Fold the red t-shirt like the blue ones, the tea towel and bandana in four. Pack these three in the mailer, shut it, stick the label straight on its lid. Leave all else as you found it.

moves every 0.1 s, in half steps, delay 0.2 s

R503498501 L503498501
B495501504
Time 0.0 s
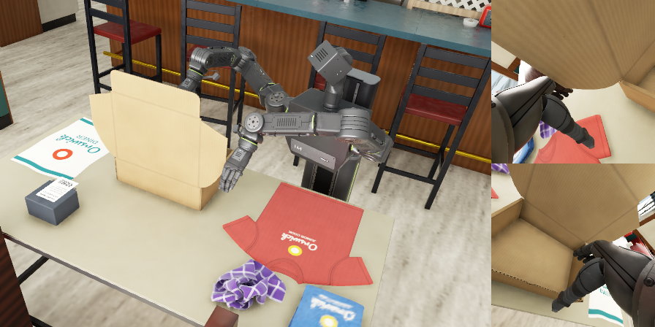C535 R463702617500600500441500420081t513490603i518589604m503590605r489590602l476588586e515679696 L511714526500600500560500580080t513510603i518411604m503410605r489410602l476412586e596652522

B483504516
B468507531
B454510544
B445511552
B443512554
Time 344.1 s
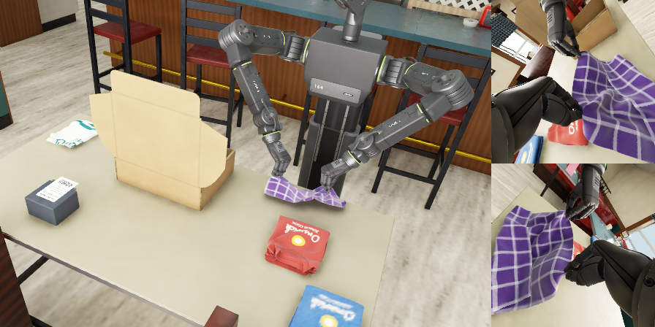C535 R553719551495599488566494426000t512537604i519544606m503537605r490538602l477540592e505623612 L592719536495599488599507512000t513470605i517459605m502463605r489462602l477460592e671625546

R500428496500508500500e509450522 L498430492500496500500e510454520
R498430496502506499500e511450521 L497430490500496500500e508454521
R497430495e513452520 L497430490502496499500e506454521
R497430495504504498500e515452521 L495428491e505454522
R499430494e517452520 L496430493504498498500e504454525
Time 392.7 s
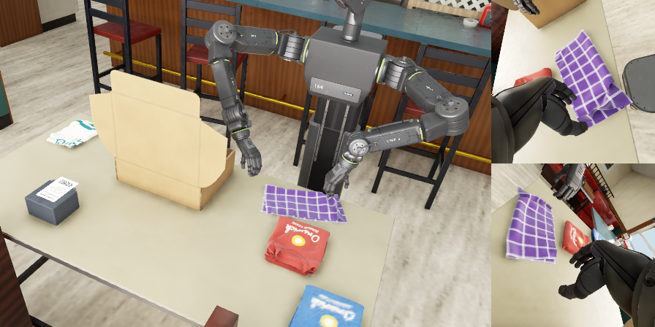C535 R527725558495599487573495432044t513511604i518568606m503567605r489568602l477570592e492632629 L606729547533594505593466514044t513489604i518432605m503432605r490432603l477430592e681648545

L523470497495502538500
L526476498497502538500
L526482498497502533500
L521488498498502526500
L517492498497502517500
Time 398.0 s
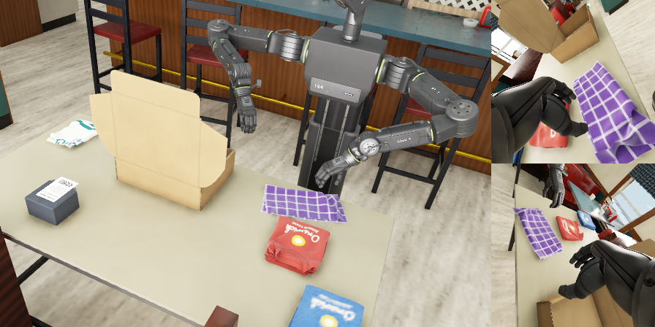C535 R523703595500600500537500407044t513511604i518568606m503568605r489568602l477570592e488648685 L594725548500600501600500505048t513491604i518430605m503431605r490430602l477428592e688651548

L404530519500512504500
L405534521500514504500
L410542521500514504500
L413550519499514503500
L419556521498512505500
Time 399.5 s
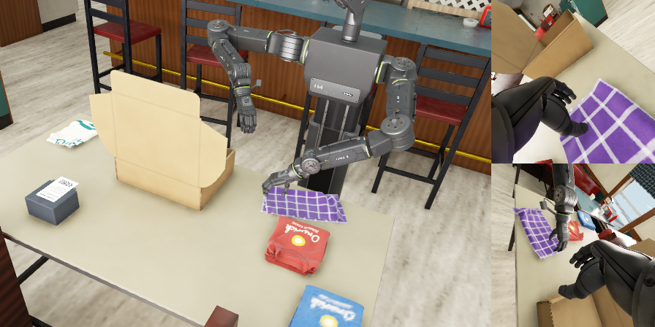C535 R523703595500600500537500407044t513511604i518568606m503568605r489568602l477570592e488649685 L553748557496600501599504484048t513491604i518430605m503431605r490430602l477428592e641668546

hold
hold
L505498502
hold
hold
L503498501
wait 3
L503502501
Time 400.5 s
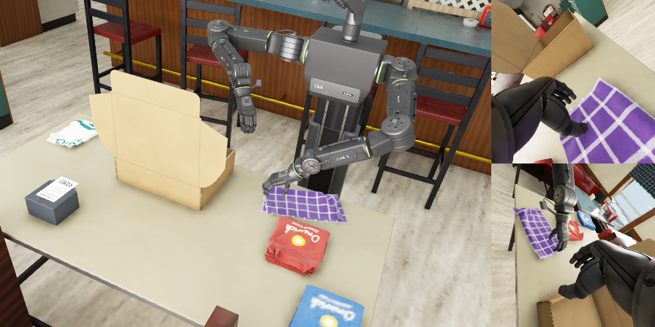C535 R523703595500600500537500407044t513511604i518568606m503568605r489568602l477570592e488649685 L553748557496600501599504484048t513491604i518430605m503431605r490430602l477428592e642668546

L504508503
L504518503
L505524504
L505528504
L505530504
L505526504
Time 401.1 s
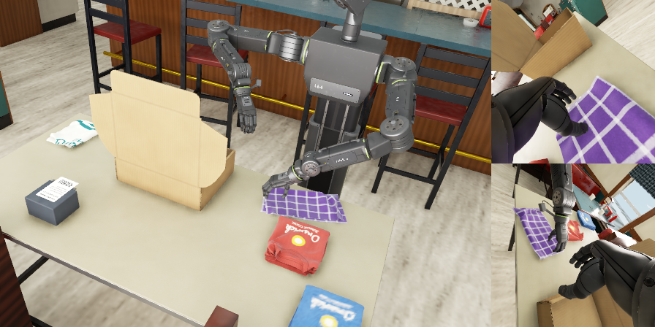C535 R523703595500600500537500407044t513511604i518568606m503568605r489568602l477570592e488649685 L553752557496600501599504484048t513491604i518430605m503431605r490430602l477428592e641670547

L505520504
hold
hold
hold
hold
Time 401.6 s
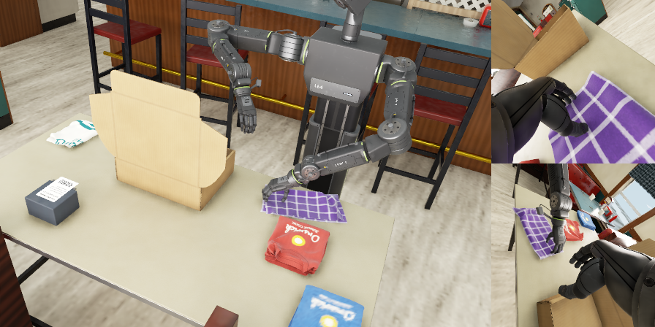C535 R523703595500600500537500407044t513511604i518568606m503568605r489568602l477570592e488649685 L553755557496600501599504484048t513491604i518430605m503431605r490430602l477428592e641673548

L504502500t500494500i500505500m500505500r500505500l500504500
L507502501
L509502500i500505500m500505500r500505500l500504500
L510502502t500495500i500505500m500505500r500505500l500504500
L509502500i500505500m500505500r500506500l500504500
L509502500t500496500i500505500m500505500r500506500l500504500
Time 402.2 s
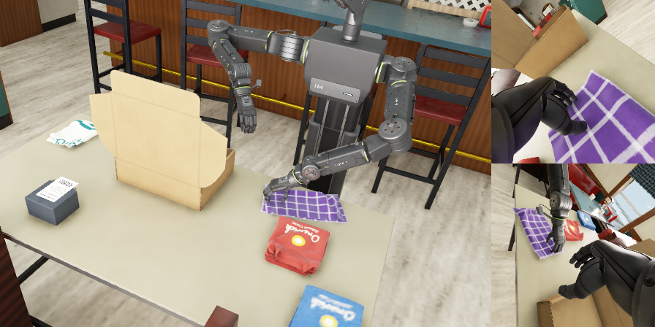C535 R523703595500600500537500407044t513511604i518568606m503568605r489568602l477570592e488649685 L554755557496600501599504484039t513487604i518435605m503436605r490435603l477433592e641672547

L509502500t500496500i500505500m500505500r500506500l500504500
L510502502i500505500m500505500r500506500l500504500
L510504502t500496500i500505500m500505500r500506500l500504500
L510504502i500505500m500505500r500506500l500504500
L509502500t500496501i500505500m500505500r500506500l500505500
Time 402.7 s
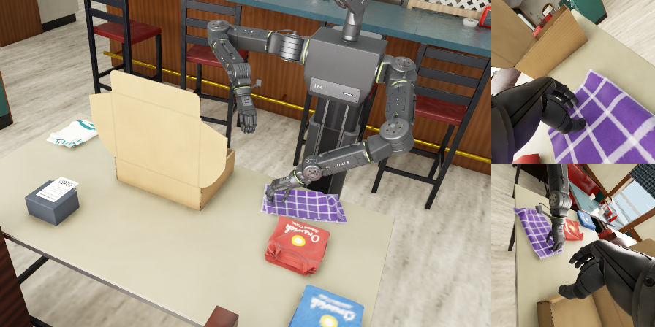C535 R523703595500600500537500407044t513511604i518568606m503568605r489568602l477570592e488649685 L555755557496600501599504484026t512482604i518444605m503444605r490445603l477440592e643672547

L509502500i500505500m500505500r500506500l500505500
L509502500t500496501i500506500m500505500r500506499l500505500
L509504500t500495500i500506500m500505500r500506499l500505500
L510504502t500494500i500506500m500505500r500506500l500505500
L510504502t500494500i500506500m500505500l500505500
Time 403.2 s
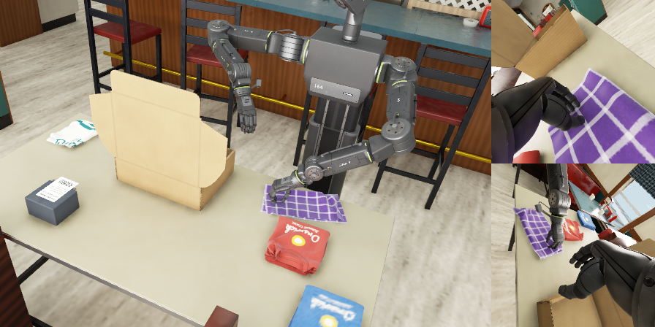C535 R523703595500600500537500407044t513511604i518568606m503568605r489568602l477570592e488649685 L557755557496600501599504484014t513478605i518451606m503451605r490453602l477446592e643672547

L509504500t500494500i500506499m500505500r500505500l500505500
Lt500494500i500507499m500506500r500505500l500506500
Lt500494500m500506500l500506500
L505504502t500494500i500503499l500506500
Lt500493499l500505500
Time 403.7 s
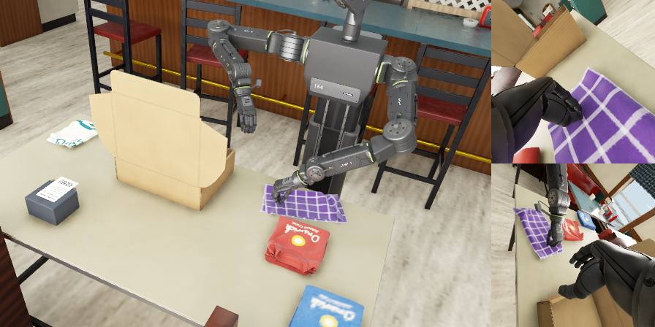C535 R523703595500600500537500407044t513511604i518568606m503568605r489568602l477570592e488649685 L558755557496600501599504484000t512470605i518459605m503458606r489460603l477454592e645672547

Lt500492499
Lt500491499
hold
Lt501491497i499504499m500503499
Lt502481493i498509496m501505497
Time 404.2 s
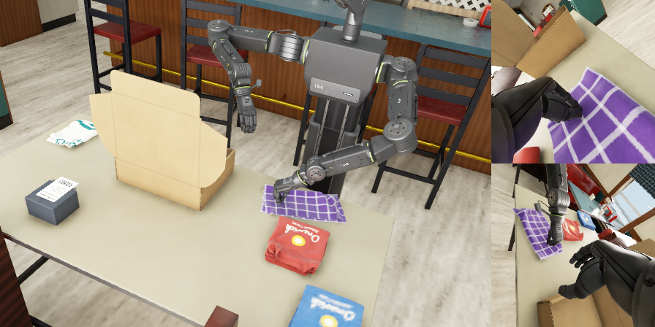C535 R523703595500600500537500407044t513511604i518568606m503568605r489568602l477570592e488649685 L558755557496600501599504484000t512467606i518460605m503461606r490462603l477460592e645672547

Lt504473489i498513494m501507496
Lt504473488i498514493
Lt504475489
L503500501
L505496502
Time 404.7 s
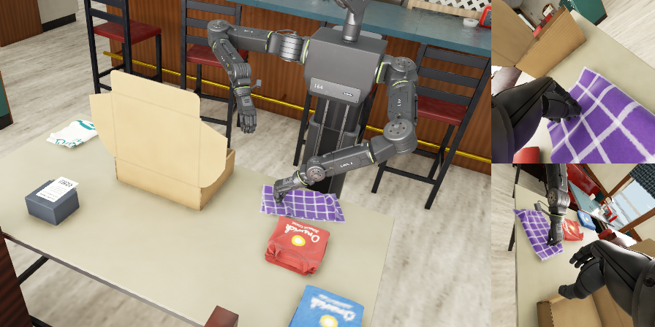C535 R523703595500600500537500407044t513511604i518568606m503568605r489568602l477570592e488649685 L558755557496600501599504484000t511461605i518459605m503462605r490462603l477460592e645672547

L509488500499500503500
L512480501501500506500
L515470499502500508500
L518464500502498508500
L520460499502498508500
L521460501500498509500t502502500i499499500m501497500r500496500l500498500
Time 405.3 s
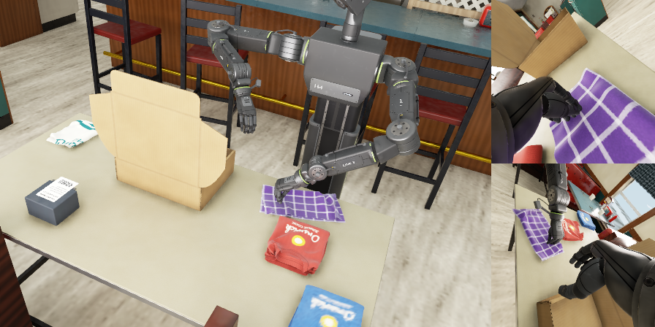C535 R523703595500600500537500407044t513511604i518568606m503568605r489568602l477570592e488649685 L559752556493600501598507484000t511461604i518459605m503462605r490462603l477460592e649671546

L519462502502498508500l500496500
L516468501501500506500e526482494
L513474500501500506500t501495498i499505499m500500499e518484495
L510482502t501496499i500504499e512488496
Lt500498499i500503499m500499500e508492498
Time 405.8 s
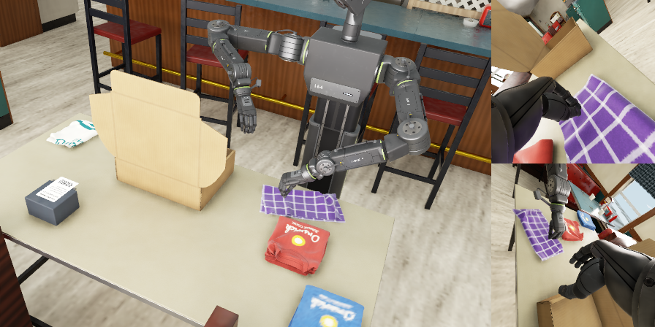C535 R523703595500600500537500407044t513511604i518568606m503568605r489568602l477570592e488649685 L562745556488599502598512485000t512464605i518456606m504459605r490458602l477457592e655669545

L505494502m500499500
Li500502499
Lt500497498i500503499
Lt500496498
Lm500501500
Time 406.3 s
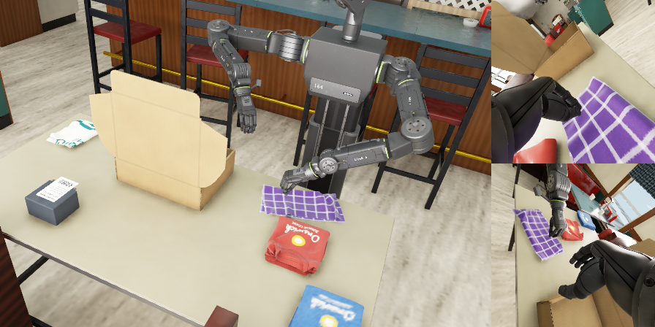C535 R523703595500600500537500407044t513511604i518568606m503568605r489568602l477570592e488649685 L563743556486599502598514485000t512463604i518456606m504459605r490458603l477456592e657667544

L501500502t500499500i500501500m500498501r500498500l500498500
L499500503t500511502i500490502m499489502r500491501l498491502
L496502502499500498500t500525501i502478501m499474501r499476501l498479501
L492504502500500496500t500530500i500474500m500472500r500475500l500474500
L489504501499500494500t500522499i499480499m501481499
L485506501498500492500i498488498m501490499r501490499l502489498
L483506502498500492500i499496498r500495499
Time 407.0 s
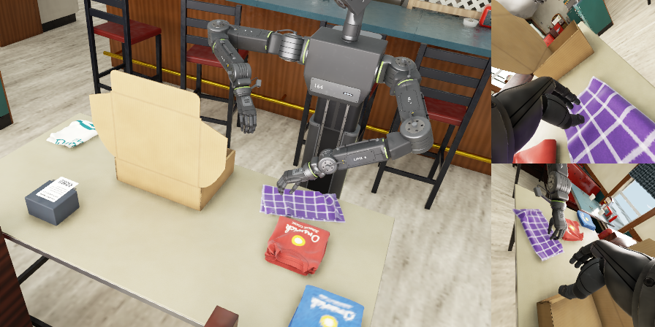C535 R523703595500600500537500407044t513511604i518568606m503568605r489568602l477570592e488649685 L562744556488599502598513485039t512487605i519435607m503434606r489435603l475433594e655667544

L481508503498500492500l501498499
L481508503498502492500
L481508503498502492500
L481508503498502492500
L483506502498500492500
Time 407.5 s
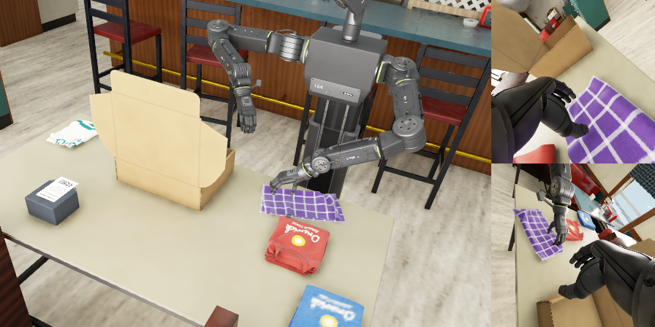C535 R523703595500600500537500407044t513511604i518568606m503568605r489568602l477570592e488649685 L559745556493600501599507485053t512494604i518428605m504428605r489428602l477426592e650667544

L487504500499500494500
L491504500499500494500
hold
hold
hold
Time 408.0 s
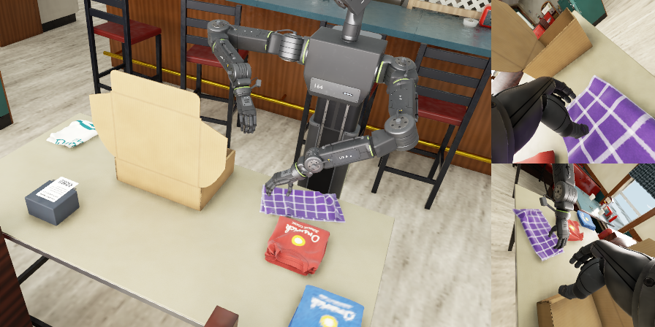C535 R523703595500600500537500407044t513511604i518568606m503568605r489568602l477570592e488649685 L555747556499600500599501484053t512494604i518428605m504428605r489428602l477426592e643667545

L501502502
L501506502
L499514503
L499520503
L497526504
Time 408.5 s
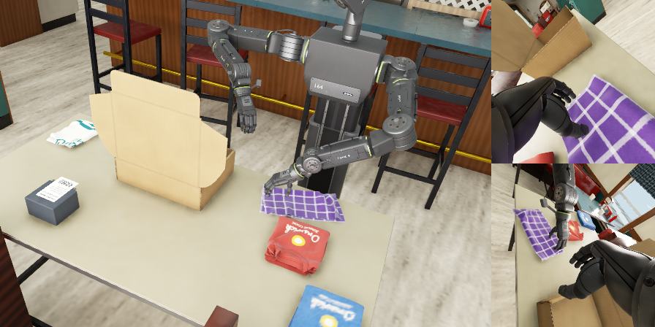C535 R523703595500600500537500407044t513511604i518568606m503568605r489568602l477570592e488649685 L555748556499600500599501484053t512494604i518428605m504428605r489428602l477426592e643667545

L497528504
L498528505
L499526503e486512507
L500522504
L499516503
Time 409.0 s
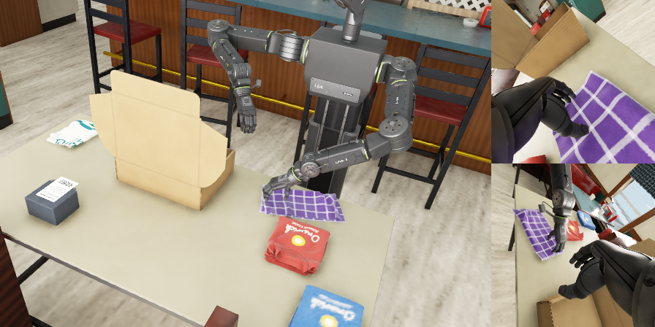C535 R523703595500600500537500407044t513511604i518568606m503568605r489568602l477570592e488649685 L554754557499600500599501484053t512494604i518428605m504428605r489428602l477426592e640671547

L501508502
hold
Lt501499500
hold
hold
Lt500494500i500506500m500505500r500505500l500505500
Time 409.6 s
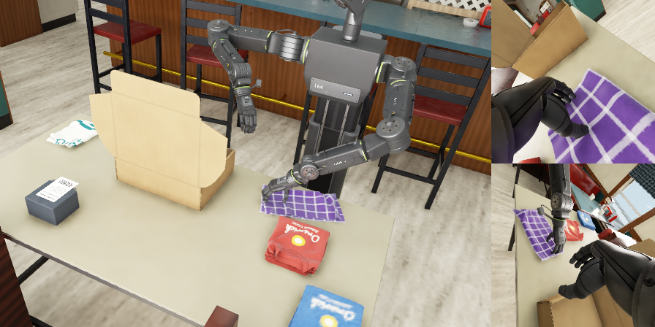C535 R523703595500600500537500407044t513511604i518568606m503568605r489568602l477570592e488649685 L554755557499600500599501484052t512494604i518428605m504429605r489428602l477426592e639672548

L505504502
Lr500505500l500505500
L507504501t500494500i500505500m500504500r500505500l500505500
Li500505500m500504500r500505500l500505500
L507504501m500504500r500505500l500505500
Lt501495500i500505500m500504500r500505500l500505500
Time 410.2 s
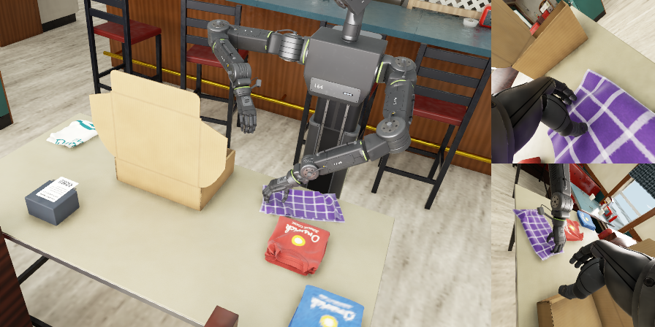C535 R523703595500600500537500407044t513511604i518568606m503568605r489568602l477570592e488649685 L554755557499600500599501484043t512490604i518434605m504434605r489435602l477433592e639672548

L507504501m500504500r500505500l500505500
Lt501495500i500504500m500504500r500505500l500505500
Lt500495500i500504500m500504500r500505500l500505500
L507504501i500504500m500504500r500505500l500505500
Lt500495500i500504500m500504500r500505500l500505500
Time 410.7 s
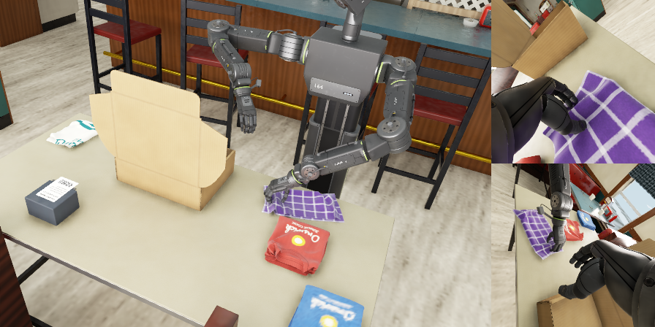C535 R523703595500600500537500407044t513511604i518568606m503568605r489568602l477570592e488649685 L554755557499600500599501484033t512486604i518439605m504440605r489442602l477441592e640671547

Lt501495500i500504500m500504500r500505500l500505500
L506504499t501495500i500504500m500504500r500505500l500505500
Lt500495500i500504500m500504500r500505500l500505500
L507504501t500494500i500504500m500504500r500505500l500505500
Lt500494500i500504500m500504500r500505500l500505500
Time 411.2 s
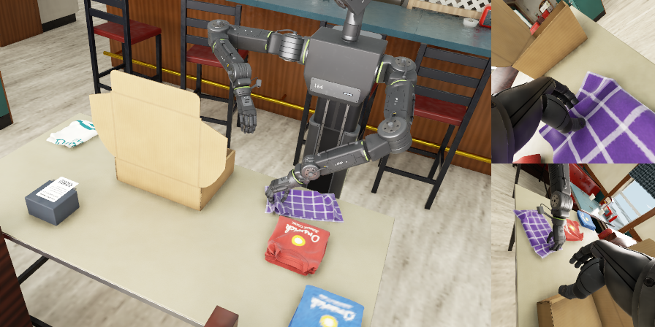C535 R523703595500600500537500407044t513511604i518568606m503568605r489568602l477570592e488649685 L555755556499600500599501484023t513481604i518445605m504446605r489450602l477449592e640671547

Lt500494500i500505500m500504500r500505500l500505500
Lt500493500i500505500m500504500r500506500l500505500
L504504500t500493500i500505500m500504500r500506500l500505500
Lt501493500i500505500m500504500r500506500l500505500
Lt501492499i500505500m500504500
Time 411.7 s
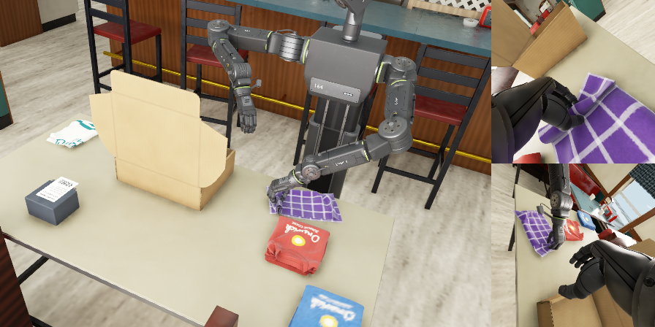C535 R523703595500600500537500407044t513511604i518568606m503568605r489568602l477570592e488649685 L555755556499600500599501484013t512477605i518450605m504451605r489457603l477456592e641671547

Lt500492499i500506500m500504500
Lt500492499i500506499m500505500
Li500507498m500505500
Lt500497499i500506498m500505500
Lt501495499i499502500m500501500
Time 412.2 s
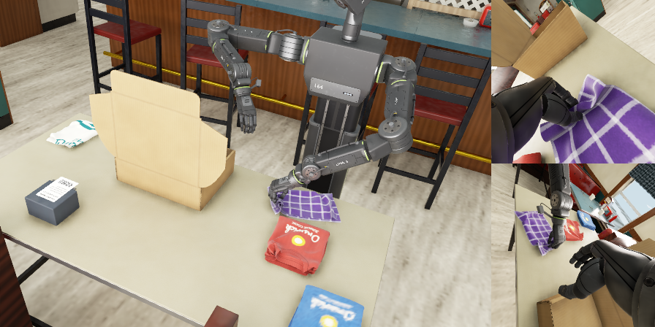C535 R523703595500600500537500407044t513511604i518568606m503568605r489568602l477570592e488649685 L555755556499600500599501484001t512471605i518457606m504457606r489462603l477460592e641671547

L505506502t502484495i498507498m500503498
Lt503473489i498512495m500506496
Lt504466484i498517492m501509495
hold
hold
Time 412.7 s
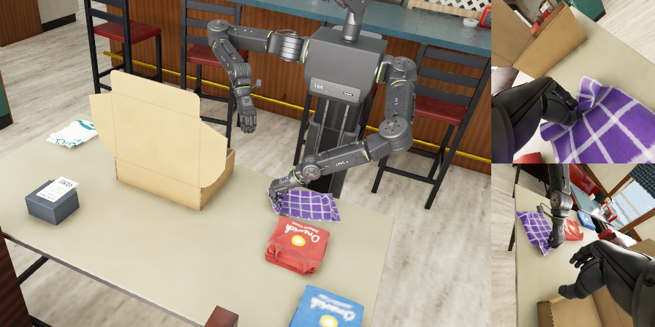C535 R523703595500600500537500407044t513511604i518568606m503568605r489568602l477570592e488649685 L555755556499600500599501484000t512470605i518458606m503458605r489462603l477460592e641671547

hold
L504502503
L505498502501500502500
L508488503
L512476501500498504500
L515464499500498504500
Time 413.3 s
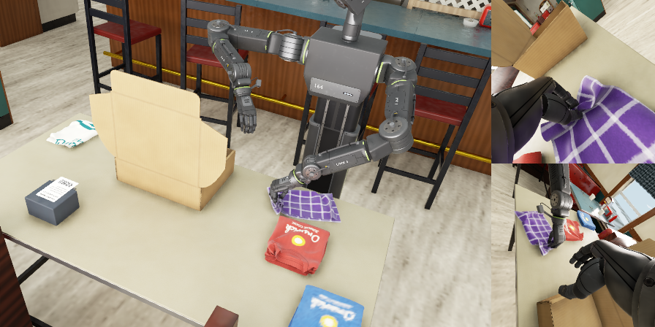C535 R523703595500600500537500407044t513511604i518568606m503568605r489568602l477570592e488649685 L556755556499600500599501484000t513469605i518458606m507457606r489461603l477460592e642671547

L518458500501498506500
L521456501501498506500
L524456499502498508500
L526458498502498508500
L529460499503498510500
